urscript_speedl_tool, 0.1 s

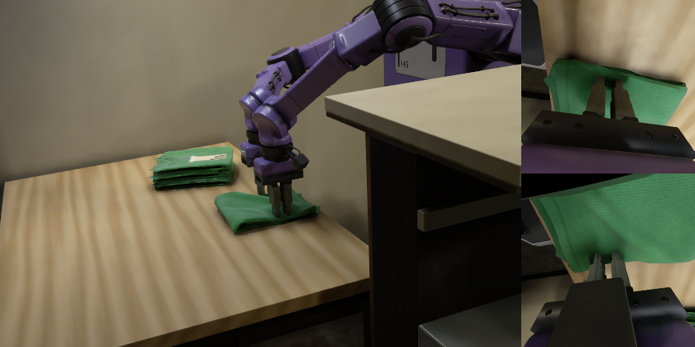R -29 501 1354, 0 100 0, -94 0 -35, 14. L 4 502 1224, 0 100 0, -93 0 -36, 14. Base. Camera 526, -3 32 95, 100 8 0

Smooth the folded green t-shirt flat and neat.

speedl(in_tool([0.000, 0.000, 0.000, 0.00, 0.00, 0.00]), a=5) # right
rq_move(216) # right
speedl(in_tool([0.000, 0.000, 0.000, 0.00, 0.00, 0.00]), a=5) # left
rq_move(216) # left
set_base([0.000, 0.000, 0.00])
